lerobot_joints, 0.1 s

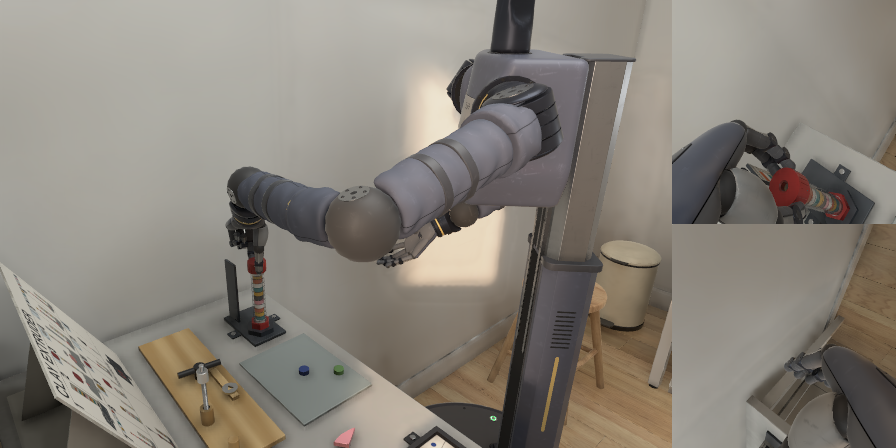R joints -60 19 -12 128 -69 -15 -124, 272 -201 96, 94 32 12, 20 -25 -95, 96, tips 15 -12 123, 21 106 124, 4 106 125, -13 107 122, -28 104 102. L joints 69 45 -82 97 88 -51 -25, 530 114 170, 0 1 -100, -34 94 1, 30, tips 16 -24 124, 23 -69 125, 6 -70 125, -10 -43 56, -22 -42 51. Torso joints 727. Base. Camera 279 1027 638, 9 -92 -38, -100 -10 0
{"right_j1.pos": -59.5, "right_j2.pos": 19.4, "right_j3.pos": -11.8, "right_j4.pos": 127.6, "right_j5.pos": -68.9, "right_j6.pos": -15.2, "right_j7.pos": -124.4, "right_grip.pos": 100, "right_thumb_x.pos": 15.0, "right_thumb_y.pos": -12.0, "right_thumb_z.pos": 123.1, "right_index_x.pos": 21.1, "right_index_y.pos": 105.7, "right_index_z.pos": 124.2, "right_middle_x.pos": 4.0, "right_middle_y.pos": 106.3, "right_middle_z.pos": 125.3, "right_ring_x.pos": -12.5, "right_ring_y.pos": 106.7, "right_ring_z.pos": 121.6, "right_little_x.pos": -28.1, "right_little_y.pos": 104.4, "right_little_z.pos": 102.2, "left_j1.pos": 68.7, "left_j2.pos": 44.9, "left_j3.pos": -81.8, "left_j4.pos": 96.7, "left_j5.pos": 88.5, "left_j6.pos": -50.6, "left_j7.pos": -24.6, "left_grip.pos": 32, "left_thumb_x.pos": 16.0, "left_thumb_y.pos": -24.0, "left_thumb_z.pos": 124.4, "left_index_x.pos": 23.4, "left_index_y.pos": -68.7, "left_index_z.pos": 125.4, "left_middle_x.pos": 5.9, "left_middle_y.pos": -70.2, "left_middle_z.pos": 124.7, "left_ring_x.pos": -9.9, "left_ring_y.pos": -43.2, "left_ring_z.pos": 55.8, "left_little_x.pos": -22.0, "left_little_y.pos": -42.1, "left_little_z.pos": 50.9, "t1.pos": 726.7, "forward.pos": 0.0, "left.pos": 0.0, "turn_left.pos": 0.0}

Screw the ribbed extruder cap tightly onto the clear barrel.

{"right_j1.pos": -59.5, "right_j2.pos": 19.5, "right_j3.pos": -11.9, "right_j4.pos": 127.6, "right_j5.pos": -68.7, "right_j6.pos": -15.3, "right_j7.pos": -124.4, "right_grip.pos": 100, "right_thumb_x.pos": 14.9, "right_thumb_y.pos": -12.0, "right_thumb_z.pos": 123.1, "right_index_x.pos": 21.1, "right_index_y.pos": 105.6, "right_index_z.pos": 124.3, "right_middle_x.pos": 3.9, "right_middle_y.pos": 106.3, "right_middle_z.pos": 125.3, "right_ring_x.pos": -12.6, "right_ring_y.pos": 106.7, "right_ring_z.pos": 121.6, "right_little_x.pos": -28.2, "right_little_y.pos": 104.3, "right_little_z.pos": 102.2, "left_j1.pos": 68.3, "left_j2.pos": 39.9, "left_j3.pos": -78.9, "left_j4.pos": 86.5, "left_j5.pos": 102.9, "left_j6.pos": -62.0, "left_j7.pos": -54.6, "left_grip.pos": 16, "left_thumb_x.pos": 14.9, "left_thumb_y.pos": -38.0, "left_thumb_z.pos": 121.4, "left_index_x.pos": 22.6, "left_index_y.pos": -62.0, "left_index_z.pos": 124.0, "left_middle_x.pos": 5.9, "left_middle_y.pos": -63.6, "left_middle_z.pos": 122.8, "left_ring_x.pos": -10.0, "left_ring_y.pos": -43.5, "left_ring_z.pos": 55.6, "left_little_x.pos": -21.7, "left_little_y.pos": -42.2, "left_little_z.pos": 51.1, "t1.pos": 726.6, "forward.pos": -0.3, "left.pos": 0.0, "turn_left.pos": 0.0}
